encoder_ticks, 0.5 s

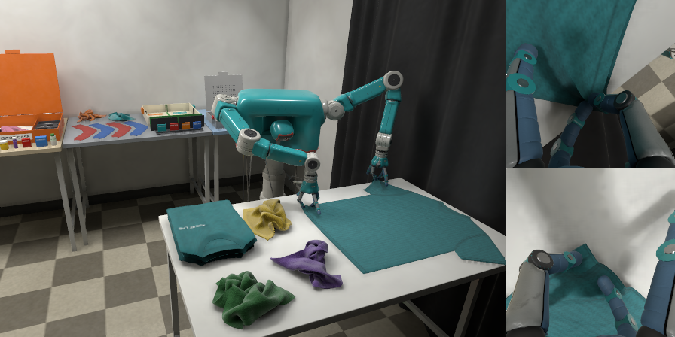R joints 80 -4 -83 64 77 -78 -25, 382 116 813, 1 0 -100, -33 95 0, 29, tips 0 -22 122, 96 0 109, 0 21 122, -96 0 109. L joints 12 124 -78 134 70 -21 140, 119 528 833, 0 -1 -100, 32 -95 1, 0, tips 0 6 121, 75 0 122, 0 -6 120, -76 0 122. Torso joints 452. Base. Camera 1864 -230 1615, -92 6 -39, 5 100 3
2956,2008,1101,2775,2926,1166,1760,29,0,-22,122,96,0,109,0,21,122,-96,0,109,2184,3454,1155,3567,2849,1809,3639,0,0,6,121,75,0,122,0,-6,120,-76,0,122,452,0,0,2048

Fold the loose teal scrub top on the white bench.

2954,2008,1099,2774,2925,1167,1759,0,0,-7,116,86,0,117,0,1,114,-86,0,117,2184,3454,1155,3567,2849,1809,3639,0,0,-12,108,75,0,122,0,20,98,-76,0,122,452,0,0,2048
